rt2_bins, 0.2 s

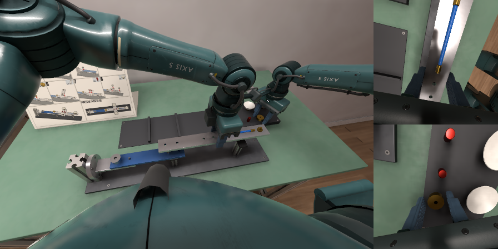R 463 -395 32, 0 0 -100, 92 39 1, 40. L 337 -147 125, 0 0 -100, -100 -1 0, 40. Base. Head -10 50. Camera 105 -14 485, 63 -11 -77, -17 -98 0

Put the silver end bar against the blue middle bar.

0 128 128 128 128 128 128 162 124 125 126 128 128 128 255 128 128 128 128 128
